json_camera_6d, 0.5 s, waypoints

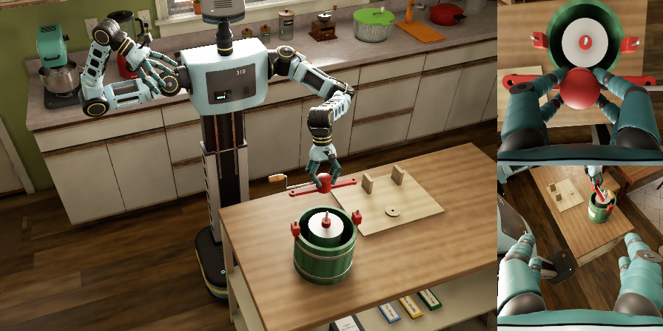R -273 -290 1438, 76 56 33, -15 65 -75, 112, tips 19 -66 131, 19 66 131, -19 66 131, -19 -66 131. L 255 50 1492, 10 92 38, -97 18 -16, 31, tips 19 23 130, 19 -24 130, -19 -25 131, -19 24 131. Base. Camera 1338, -3 -77 -64
{"right": {"position": [-0.273, -0.290, 1.438], "rotation": [0.633, -0.516, -0.578, -0.151, 0.650, -0.745], "gripper": 0.112, "thumb": [0.019, -0.066, 0.131], "index": [0.019, 0.066, 0.131], "middle": [-0.019, 0.066, 0.131], "ring": [-0.019, -0.066, 0.131]}, "left": {"position": [0.255, 0.050, 1.492], "rotation": [0.216, 0.355, -0.910, -0.971, 0.177, -0.161], "gripper": 0.031, "thumb": [0.019, 0.023, 0.130], "index": [0.019, -0.024, 0.130], "middle": [-0.019, -0.025, 0.131], "ring": [-0.019, 0.024, 0.131]}, "base": [0.000, 0.000, 0.000]}

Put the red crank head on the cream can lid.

{"right": {"position": [-0.275, -0.290, 1.439], "rotation": [0.632, -0.517, -0.577, -0.149, 0.650, -0.745], "gripper": 0.112, "thumb": [0.019, -0.066, 0.131], "index": [0.019, 0.066, 0.131], "middle": [-0.019, 0.066, 0.131], "ring": [-0.019, -0.066, 0.131]}, "left": {"position": [0.261, 0.104, 1.436], "rotation": [0.188, 0.353, -0.917, -0.977, 0.161, -0.138], "gripper": 0.016, "thumb": [0.019, 0.007, 0.124], "index": [0.019, 0.003, 0.120], "middle": [-0.019, 0.003, 0.119], "ring": [-0.019, -0.004, 0.119]}, "base": [0.000, 0.000, 0.000]}
